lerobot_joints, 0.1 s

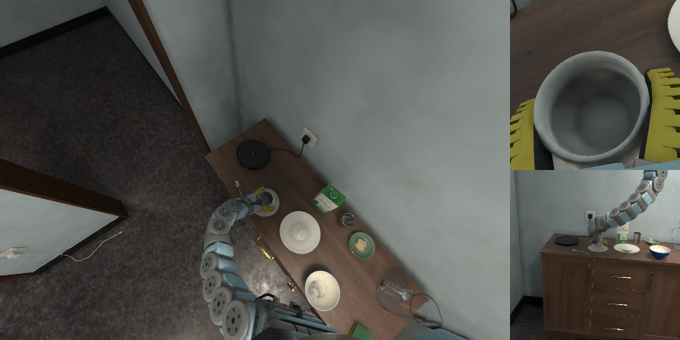R joints 49 -3 -22 14 -116 -21 -71, 407 -221 64, -15 -80 -57, -98 18 0, 84. Torso joints 516. Base. Camera 265 -33 1040, 29 -22 -93, -60 -80 0
{"j1.pos": 49.4, "j2.pos": -2.6, "j3.pos": -22.0, "j4.pos": 14.3, "j5.pos": -115.7, "j6.pos": -21.1, "j7.pos": -70.5, "grip.pos": 91, "t1.pos": 516.4, "forward.pos": 0.0, "left.pos": 0.0, "turn_left.pos": 0.0}

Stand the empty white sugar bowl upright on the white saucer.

{"j1.pos": 49.6, "j2.pos": -2.4, "j3.pos": -21.7, "j4.pos": 14.1, "j5.pos": -115.4, "j6.pos": -21.2, "j7.pos": -69.9, "grip.pos": 80, "t1.pos": 516.4, "forward.pos": -0.1, "left.pos": -0.1, "turn_left.pos": 0.0}
